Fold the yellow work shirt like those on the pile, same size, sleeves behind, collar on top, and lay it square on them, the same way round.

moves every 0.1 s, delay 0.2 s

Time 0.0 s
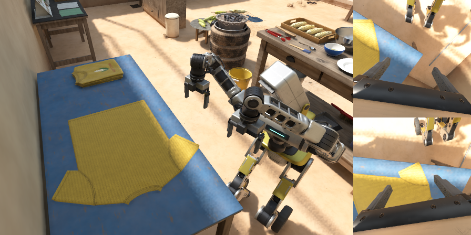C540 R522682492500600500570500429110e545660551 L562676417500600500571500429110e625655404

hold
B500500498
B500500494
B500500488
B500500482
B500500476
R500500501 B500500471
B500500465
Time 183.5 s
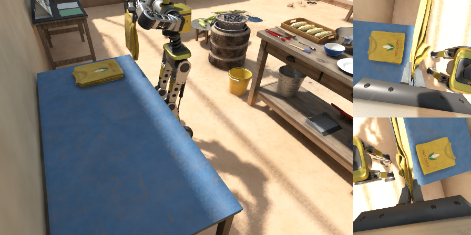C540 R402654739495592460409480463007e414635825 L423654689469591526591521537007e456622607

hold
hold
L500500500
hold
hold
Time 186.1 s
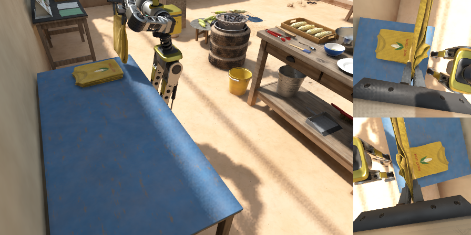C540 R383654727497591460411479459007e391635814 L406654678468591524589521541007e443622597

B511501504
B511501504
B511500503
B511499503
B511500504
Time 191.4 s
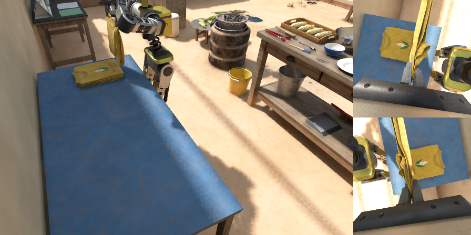C540 R372654718500592460412481456007e372637804 L397654670468592524587519545007e430620588

R500502500 L500502500
R500508500e501508501 L500508500e501508499
R500516500e501517501 L500516500e501517499
R500522500e500523500 L500522499e501523499
R500524500e501524501 L500525499e500524499
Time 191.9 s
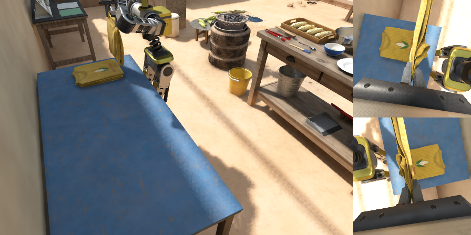C540 R372656719500592460412481456007e372638805 L397655670468592524588519545007e430622588

R500524500e501524501 L500525500e500524499
R500520500e500522500 L500520500e501521500
R500512500e499515499 L500512500e501513500
L500503500
hold
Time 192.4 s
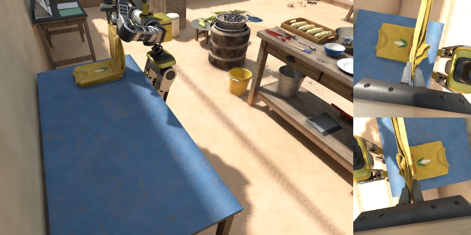C540 R372668718500592460412481456007e372650805 L397668670468592524588519545007e430634588

L500500500500500500500
hold
hold
hold
hold
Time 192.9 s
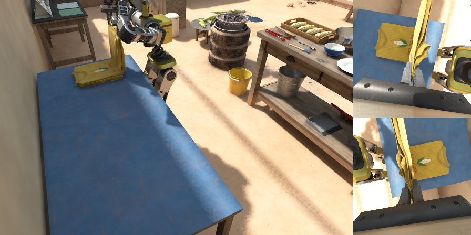C540 R372669718500592460412481456007e372652804 L397669670468592524588519544007e430635588

hold
R500501500 L500501500
R499502500 L499502499
R498503500 L498503499
R497504499 L498504498
R496505498 L497505498
R495506497 L495506497
R493506497 L493507496
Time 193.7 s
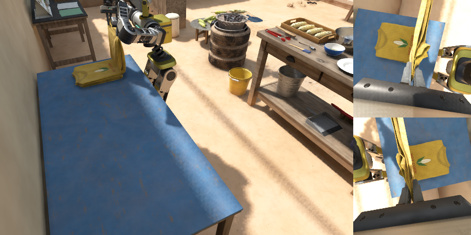C540 R371670718500592460412481456007e372652805 L396670669468592524588519544007e430636588

R491507496500500499500 L492507495501500499500
R490508495 L490507495
R489508494501500499500 L489508494501500499500
R489507494 L489508494
R488508494501500499500 L489508494500500499500
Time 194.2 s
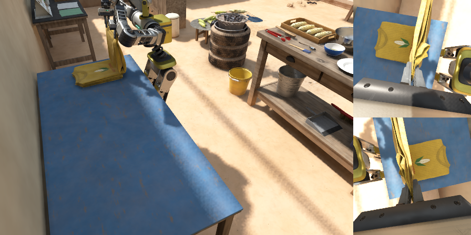C540 R367674716502592460412482456007e371653804 L392674668469592525588518544007e430640587

R488509495 L488508494500499498500
R489509495501500498500 L488509494501499498500
R489509494 L489510494501500498500
R489510494501499498500 L489510494501500499500
R489510495501499498500 L489510494501500498500
